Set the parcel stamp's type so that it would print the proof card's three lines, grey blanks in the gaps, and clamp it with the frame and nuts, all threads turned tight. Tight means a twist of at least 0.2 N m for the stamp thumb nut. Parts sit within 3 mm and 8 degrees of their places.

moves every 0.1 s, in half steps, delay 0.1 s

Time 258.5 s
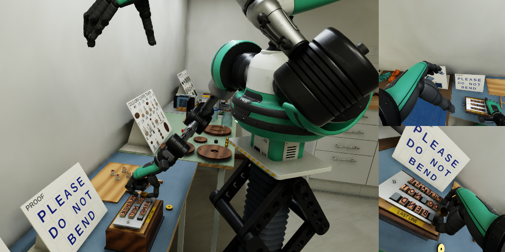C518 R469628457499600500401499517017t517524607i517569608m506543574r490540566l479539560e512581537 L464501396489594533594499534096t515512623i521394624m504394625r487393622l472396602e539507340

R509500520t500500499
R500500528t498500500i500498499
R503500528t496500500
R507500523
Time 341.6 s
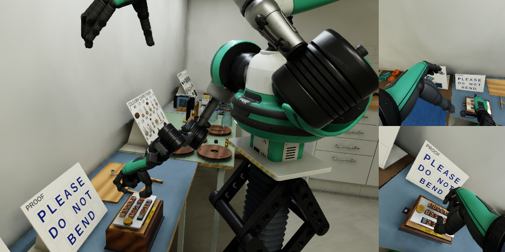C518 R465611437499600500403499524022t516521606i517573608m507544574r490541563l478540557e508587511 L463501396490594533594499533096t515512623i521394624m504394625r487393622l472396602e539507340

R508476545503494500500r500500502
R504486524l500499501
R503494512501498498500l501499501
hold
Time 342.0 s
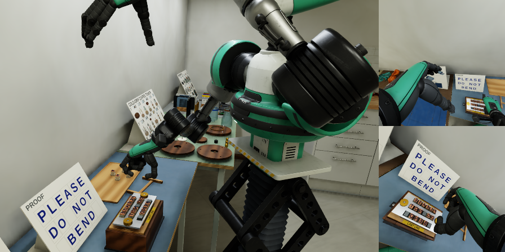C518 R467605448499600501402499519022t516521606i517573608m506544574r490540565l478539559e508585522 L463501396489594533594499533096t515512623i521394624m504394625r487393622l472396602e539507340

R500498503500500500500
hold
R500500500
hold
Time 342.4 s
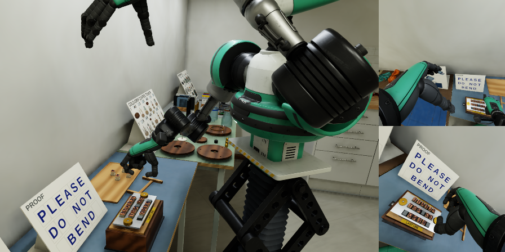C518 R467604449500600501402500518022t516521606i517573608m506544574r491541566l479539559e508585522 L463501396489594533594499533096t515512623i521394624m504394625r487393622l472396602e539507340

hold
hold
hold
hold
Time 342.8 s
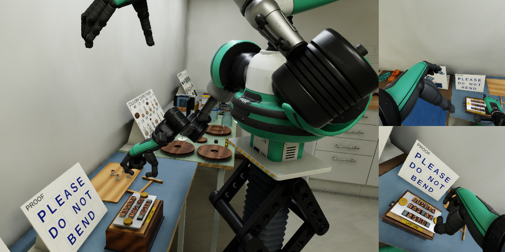C518 R467604449500600501402500518022t516521606i517573608m506544574r491541566l479539559e508585522 L463501396489594533594499533096t515512623i521394624m504394625r487393622l472396602e539507340

hold
hold
hold
hold
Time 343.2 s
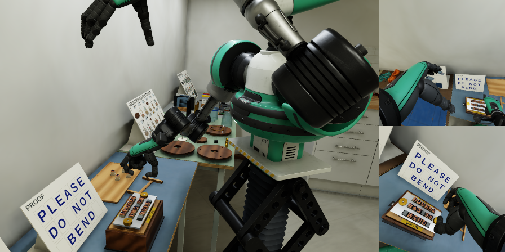C518 R467604449500600501402500518022t516521606i517573608m506544574r491541566l479539559e508585522 L463501396489594533594499533096t515512623i521394624m504394625r487393622l472396602e539507340

done
